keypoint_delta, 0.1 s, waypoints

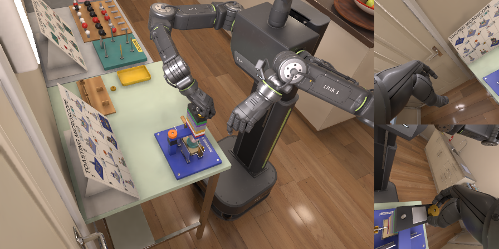R 104 798 730, 0 100 0, 95 0 -31, 29, tips 13 18 105, 20 60 105, 6 60 105, -8 34 55, -18 32 50. L 182 626 529, 0 100 0, 84 0 55, 33, tips 13 -8 105, 12 -70 105, 5 -37 62, -9 -34 56, -18 -33 50. Base. Camera 1046, 5 76 64, 100 -6 0

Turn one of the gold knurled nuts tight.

R499500499507501498495501502t500506500i500496500m500496500r500500499l500500500 L500500500496500497504500502t500500500i500500500m500500500r500500500l501500499 B500500500
